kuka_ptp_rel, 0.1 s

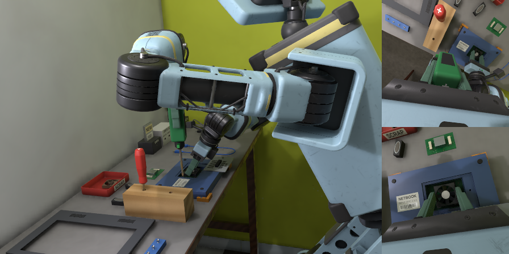R joints 74 24 -73 119 21 -99 -105, 471 -66 38, 54 0 -84, 3 -100 2, 49. L joints 129 32 -85 113 -76 98 98, 425 109 259, 0 1 -100, 27 -96 -1, 42. Torso joints 407. Base. Camera 7 1003 520, 38 -89 -27, -93 -37 -9

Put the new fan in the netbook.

R: PTP_REL {A1 -0.22, A2 0.10, A3 -0.19, A4 -0.29, A5 -0.26, A6 0.47, A7 0.01}
R: GRIP(38.7)
L: PTP_REL {A1 -0.02, A2 -0.03, A3 -0.01, A4 -0.08, A5 -0.02, A6 0.00, A7 -0.05}
L: GRIP(31.8)
